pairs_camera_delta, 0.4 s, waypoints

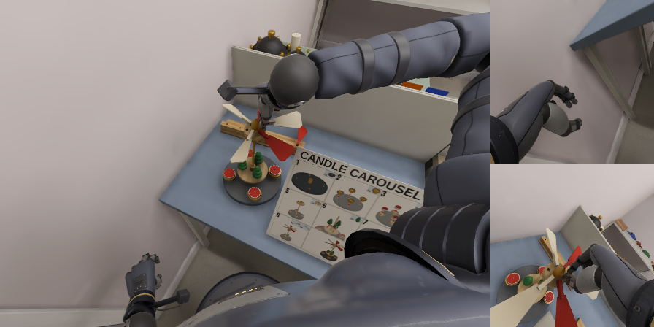R 48 -111 533, -1 52 86, -8 -85 51, 0, tips 16 37 124, 17 55 126, 7 45 62, -10 43 56, -22 41 51. L -281 336 658, -11 36 93, 43 86 -28, 30, tips 15 -24 124, 23 -69 125, 7 -69 125, -10 -40 66, -21 -39 60. Base. Head -21 55. Camera 1419, 0 -57 -82

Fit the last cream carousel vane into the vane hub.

R: position x=+0 y=+3 z=+3 rotation rx=+0.0 ry=+0.0 rz=+0.0 thumb thumb_x=+1 thumb_y=+9 thumb_z=-3 index index_x=+1 index_y=-9 index_z=-3 middle middle_x=+0 middle_y=-1 middle_z=+0 ring ring_x=+0 ring_y=+0 ring_z=+0 little little_x=+1 little_y=-1 little_z=+1 | L: position x=+0 y=+0 z=+0 thumb thumb_x=+0 thumb_y=+0 thumb_z=+0 index index_x=+0 index_y=+0 index_z=+0 ring ring_x=+0 ring_y=+0 ring_z=+0 little little_x=+0 little_y=+0 little_z=+0 | head pan=+0.2 tilt=+0.0
